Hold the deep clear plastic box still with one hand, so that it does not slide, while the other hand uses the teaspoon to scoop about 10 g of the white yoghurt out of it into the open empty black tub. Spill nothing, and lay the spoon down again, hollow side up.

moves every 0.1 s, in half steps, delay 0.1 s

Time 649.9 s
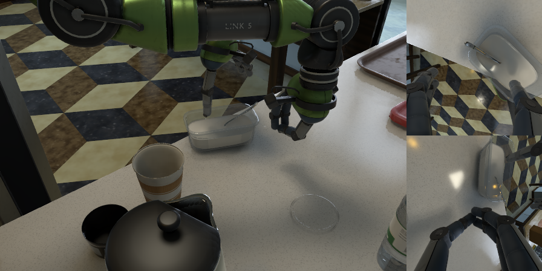C539 R534607391476586545470449581000t500495645i512503646m488503646e456537371 L508607425516597520439526425125t500572646i512430647m488429647e432556464

L478504509489468508500t500490499i500512500m500511500
L479504507488468507500t500490499i500512500m500511500
L478504505486468506500t500490500i500512500m500511500
L478504505484468506500t500488500i500512500m500511500
L476504504484468506500t500488500i500512500m500511500
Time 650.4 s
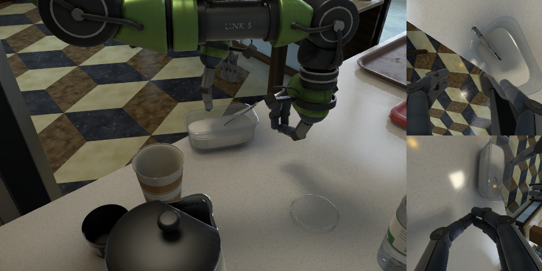C539 R534607391476586545470449581000t500495645i512503646m488503646e456537371 L504608427507599515458516411089t500555645i512450647m488448647e427557467

L476504504482468505500t500489500i500512500m500511500
L477506502482468505500t500488500i500512500m500512500
L478506500480468504500t500488500i500512500m500512500
L476506499480468504500t500488500i500512500m500512500
L476504499479468503500t500489500i500505500m500511500
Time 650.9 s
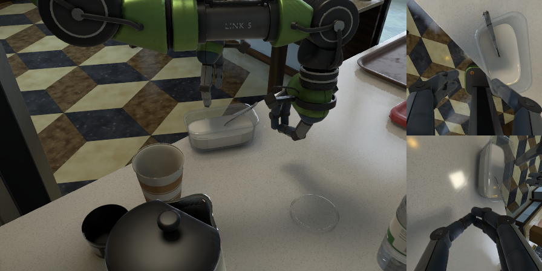C539 R534607391476586545470449581000t500495645i512503646m488503646e456537371 L499609427500600502482502402055t500537646i512467647m488464647e420558471

L477506498478468500500t500495500i500505500m500505500
L477506498479468498500t500499500i500501500m500501500
L478506496477468498500t500496499i500505499m500503499
L478506496477468498500t500499500i500501500m500501500
L478506494477468498500t500496499i500502499m500503499
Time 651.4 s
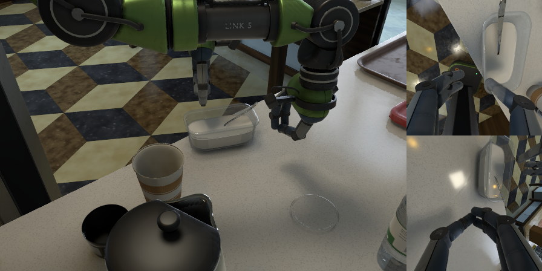C539 R534607391476586545470449581000t500495645i512503646m488503646e457537371 L494611426501599485507485401038t500528646i512474647m488473647e409559475

L478506494476468495500t500501500i500499500m500500501
L478506494477468493500t500499500m500501500
L479504492476466490500
L479504492476468490500
L479506492476468490500
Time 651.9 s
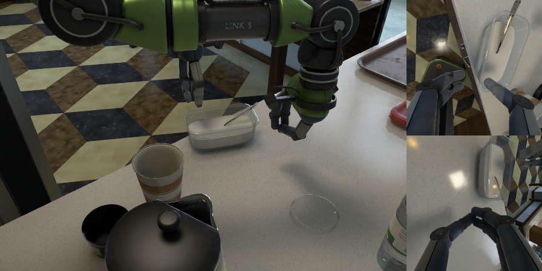C539 R534607391476586545470449581000t500495645i512503646m488503646e457537371 L490612425510594468530467411034t500526645i512475646m488474647e395557478

L482506491477468489500
L482506491476468486500t500501500
L485504495477474484500
R496498503 L486504497477482484500
R483496516493500488500t500498500i500502500m500503500 L490504497477492484500
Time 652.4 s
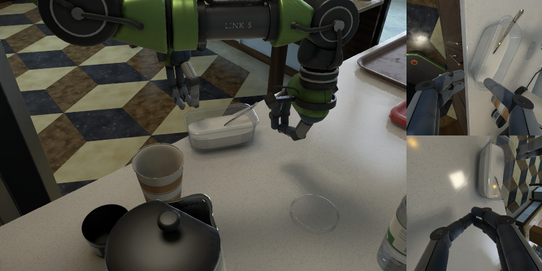C539 R534607391476586545470449581000t500495645i512503646m488503646e457537371 L487613423527585456545448428034t500526645i512475646m488475647e382554482

R468492533485502475500t500491500i500509500m500509500 L492504498477496484500
R456488545481502466500t500487501i500513500m500512500 L492504498477500484500
R452484548479504465500t500488501i500513501m500512500 L491502500477500484500
R451484550479504465500 L491500500476500481500
R454486549482504464500 L493500501476500481500
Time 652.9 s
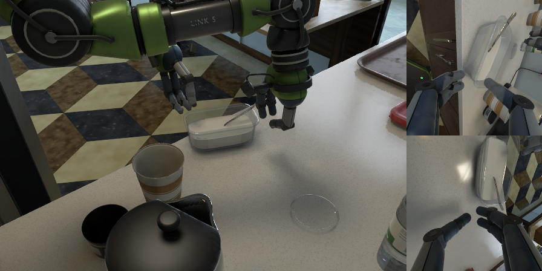C539 R528606398493593536463464586013t500484645i512514646m488513646e442547374 L485614422538572443541431440035t500527645i512475646m488475647e378552481

R457490548482502464500 L493502501475500483500
R459492547481502466500 L494502499477500484500t500496500i500503500m500504500
R463494544482502469500 L498506495483500489500t500495500i500504500m500505500
R467498540485502471500 L503508490
R473506536485502475500 L507512486t500499500i500500501m500501500
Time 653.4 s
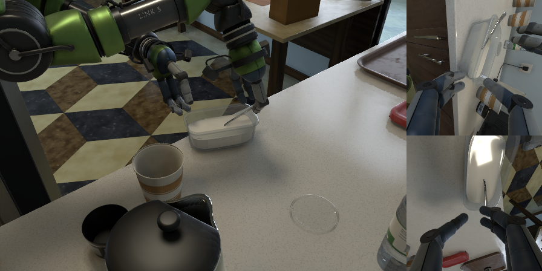C539 R520604409519596521459488591020t500481646i512518647m488518646e424554377 L484614422546556431532417454030t500524645i512477646m488477647e380553478

R481512533488502479500 L507512486t500496499i500503500m500503499
R487518531489502481500 L507514486t500499500i500502500m500501500
R489518528491502482500 L507512486t500498499m500502499
R491512518 Lt500501500i500500501m500499500
R494506508 L501502494i500501500m500500501
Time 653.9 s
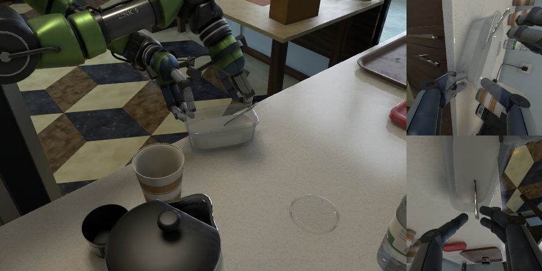C539 R516606416535593511460504592020t500481646i512518647m488518646e418555378 L487617419547555430531416455023t500520645i512479646m488480646e384554479

Lt500501501
hold
hold
hold
hold
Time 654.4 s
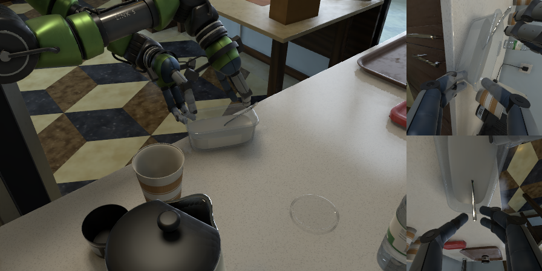C539 R516607417537592510460506592020t500481646i512518647m488518646e417556378 L487617418547555430531416455024t500521646i512480647m488480647e384554480

hold
R500500500
hold
hold
hold
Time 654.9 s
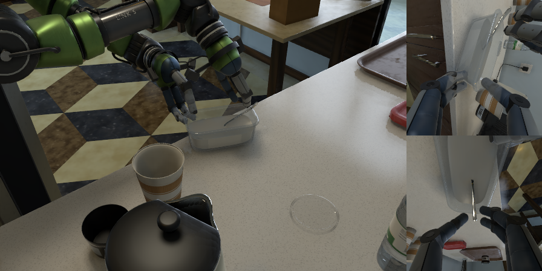C539 R516607417537592510460506592020t500481646i512518647m488518646e417555379 L487617418547555430531416455024t500521646i512480647m488480647e384554480

hold
hold
hold
hold
Lt500495500i500505500m500506499
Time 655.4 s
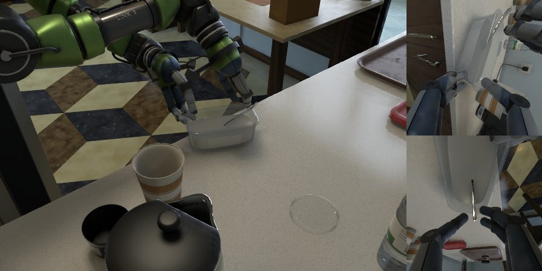C539 R516607417537592510460506592020t500481646i512518647m488518646e418555379 L487617418547555430531416455024t500521646i512480647m488480647e384554480

hold
Lt500495500i500505500m500506500
Lt500495500i500505500m500505500
Lt500495500i500505500m500505500
Lt500499500i500502500m500505500
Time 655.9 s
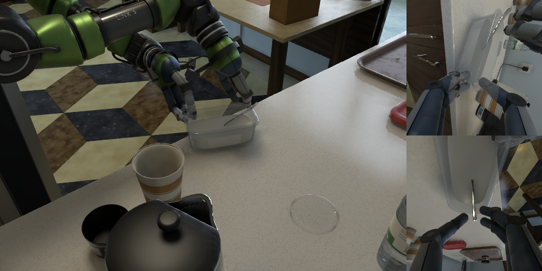C539 R516607417537592510460506592020t500481646i512518647m488518646e418555379 L487617418547555430531416455013t500516646i512485647m488486647e384554480

Li500500499m500505500
Lt500500499i500500499m500505500
Lm500505500
Lt500495498i500503499m500501499
Lt500493498i500505499m500502498
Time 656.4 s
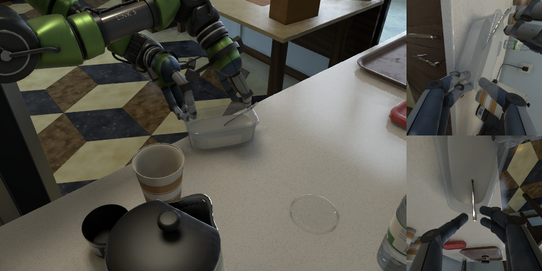C539 R516607417537592510460506592020t500481646i512518647m488518646e418555379 L487617418547555431531416455009t500516646i512486646m488493647e384554480

hold
hold
Lt500494498i500506498
hold
hold
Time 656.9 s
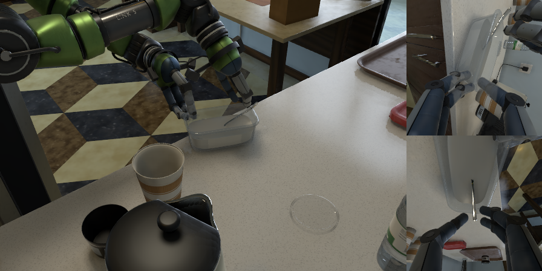C539 R516607417537592510460506592020t500481646i512518647m488518646e418555379 L487617418547555431531416455007t500514645i512486647m488495645e384554480

Li500506498m500501500
hold
hold
hold
hold
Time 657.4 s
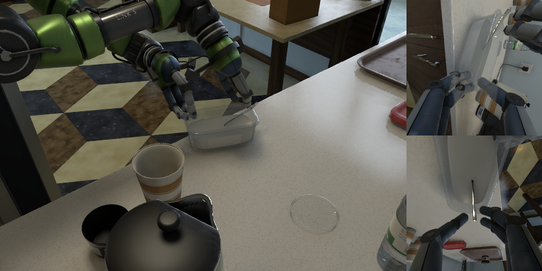C539 R516607417537592510460506592020t500481646i512518647m488518646e418555379 L487617418547555431531416455007t500514645i512486646m488495645e384554480

hold
hold
hold
R498504499503498499500t500502500i500499500
R501510498506496496500t500505498i500496498m500497499
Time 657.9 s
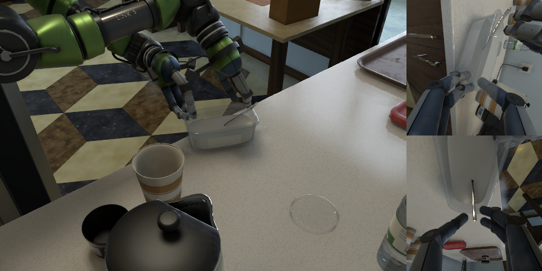C539 R516607417537592510460506592020t500481646i512518647m488518646e418555379 L487617418547555431531416455007t500514645i512486646m488495645e384554480

R504516497506496496500t500503500i500498500m500498500
R504518497506496496500t500504499i500497499m500497499
R504516497506496496500t500506498i500495499m500495499
R503514499506496496500t500499500i500500501m500500501
Ri500501501m500501501
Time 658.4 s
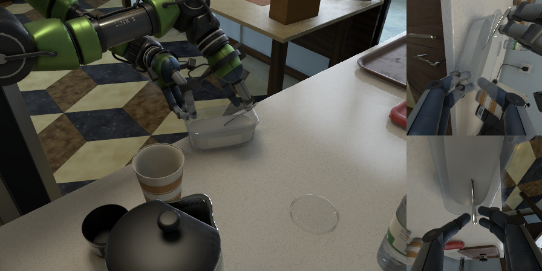C539 R517611417539591515458503591011t500486645i512514646m488515646e416556377 L487617418547555431531416455007t500514645i512486646m488495645e384554480

R500502500503498499500
Rt500498501
hold
hold
hold
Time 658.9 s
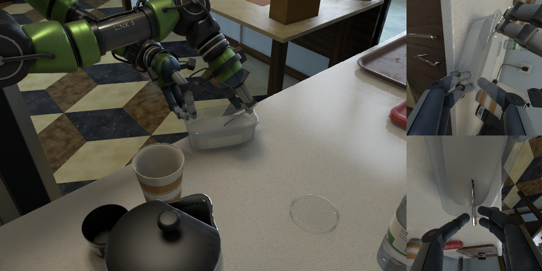C539 R518612417539590518457501590015t500483645i512515647m488515647e416556377 L487617418547555431531416455007t500514645i512486646m488495645e384554480

hold
R498500499
R498502499
R500504500
R500506500
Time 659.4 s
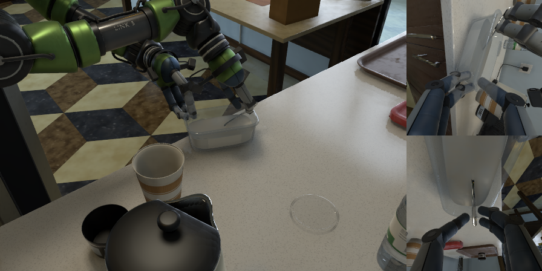C539 R518612417539590518456501590015t500483645i512515647m488515647e416556377 L487617418547555431531416455007t500514645i512486646m488495645e384554480

R500504500
R500504500
R500502500
R500502500
R498498499
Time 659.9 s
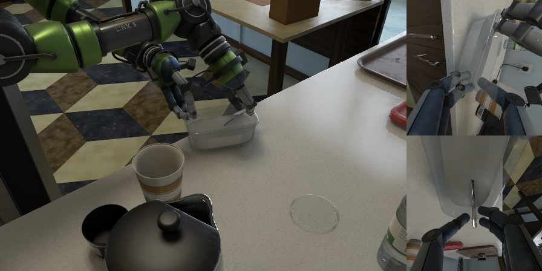C539 R519613417539590518457501590015t500483645i512515647m488515647e417556377 L487617418547555431531416455006t500514645i512486646m488495645e384554480

hold
hold
hold
L498498499
hold
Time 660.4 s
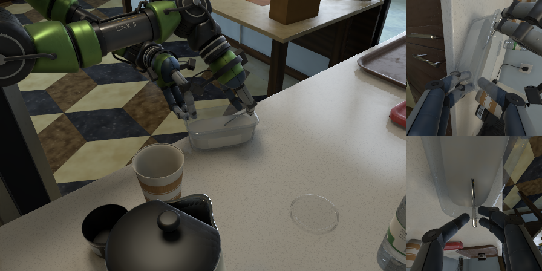C539 R519613417539590518457501590015t500483645i512515647m488515647e417556377 L487617418547555431531416455006t500514645i512486646m488495645e384554480

R496500498500502500500
R496500498505512498500 L498500499
R496500498510518498500
R497500501509516500500
R498502499
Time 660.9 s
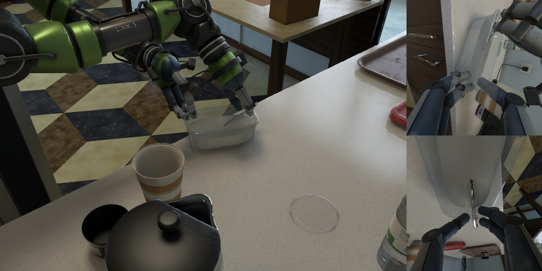C539 R518613417541590518462499592015t500483645i512515647m488515647e417556377 L487617418547555431531416455006t500514645i512487646m488495645e384554479

R500502500
hold
hold
hold
hold
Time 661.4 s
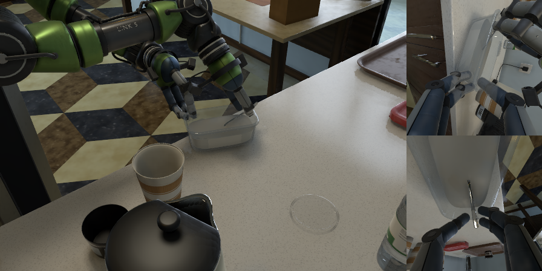C539 R518614417541589518465497594015t500483645i512515647m488515647e417556377 L487617418547555431531416455006t500514645i512487646m488495645e384554479

hold
hold
Rt500505500i500495500m500495500
hold
Rt500505500i500494500
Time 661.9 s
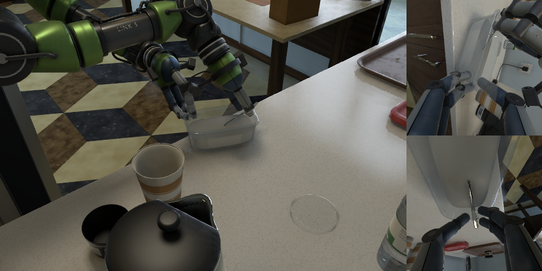C539 R518614417541589518465497594014t500484645i512514647m488515647e417556377 L487617418547555431531416455006t500514645i512487646m488495645e384554479

Rt500505500i500494500m500495500
Rt500505500i500494500m500495500
Rt500505500i500495500m500495500
Rt500504500m500494500
Rt500502499i500497499m500498499
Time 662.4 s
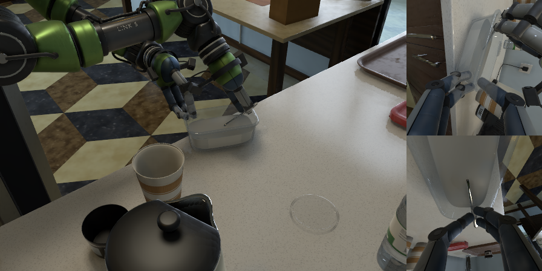C539 R519613418541589518465497594000t500491646i512507647m488509647e417556377 L487617418547555431531416455006t500514645i512487646m488495645e384554479

Rt500504497i500496497m500498498
hold
Rt500505498i500494498m500496498
Rt500505499m500495499
Rt500506499i500494499
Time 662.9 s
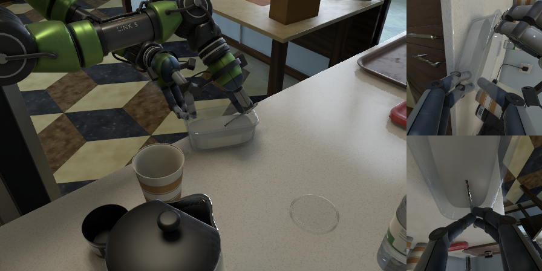C539 R519614417541589518465497594000t500494644i512504646m488506646e417556377 L487617418547555431531416455006t500514645i512487646m488495645e384554479

Rt500507497i500494498m500494498
Rt500508496i500493497
Ri500492497m500493497
Rt500509496
Rt500510495i500491496m500492496
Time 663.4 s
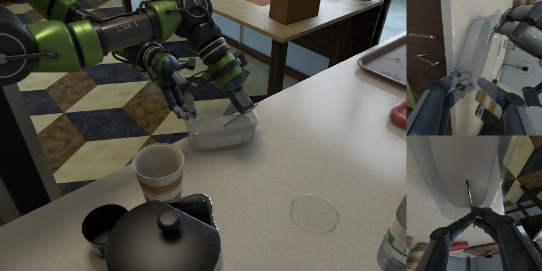C539 R518613417541589518465497594000t500495645i512504646m488506647e417556377 L487617418547555431531416455006t500514645i512487646m488495645e384554479

Rt500511495m500491496
hold
Rt500512494i500490495
hold
hold
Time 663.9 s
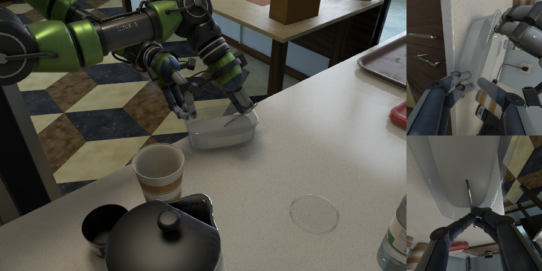C539 R518613417541590518465497594000t500495645i512504647m488506647e417556377 L487617418547555431531416455006t500514645i512487646m488495645e384554479

hold
hold
hold
hold
hold
